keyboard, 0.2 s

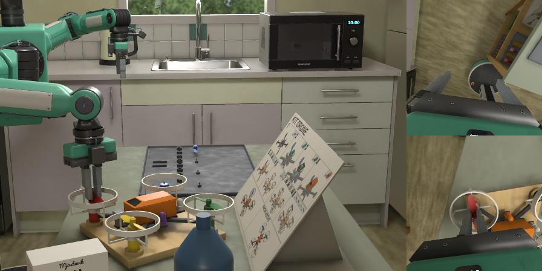R -255 456 1292, 3 100 -6, 81 1 58, 12. L -319 318 2283, 0 100 0, 25 0 -97, 110. Base. Camera 1341, 0 24 97, 100 1 0

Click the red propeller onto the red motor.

R> r3 x12
